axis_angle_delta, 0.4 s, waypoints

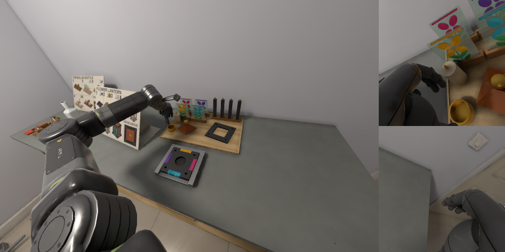R 417 -128 402, 0 0 -100, 100 0 0, 96, tips 15 -12 123, 21 106 124, 4 106 125, -13 107 122, -28 104 102. L 458 592 87, 0 0 -100, -75 -66 0, 61, tips 15 -8 125, 24 -85 126, 6 -85 125, -10 -40 66, -22 -39 60. Base. Head 44 31. Camera 143 65 492, 52 59 -62, 69 -72 -12

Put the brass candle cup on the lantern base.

right position: 0.0 0.0 0.0; thumb: 0.0 0.0 0.0
left position: -0.4 -0.3 -5.3; rotation: -0.80 -0.19 -0.57 0.2; gripper: 6.2; thumb: 0.0 0.0 0.0; index: 0.0 0.0 0.0; middle: 0.0 -0.1 0.0; ring: 0.0 0.0 0.0; little: 0.1 0.0 0.0
base: 0.0 0.0 0.0
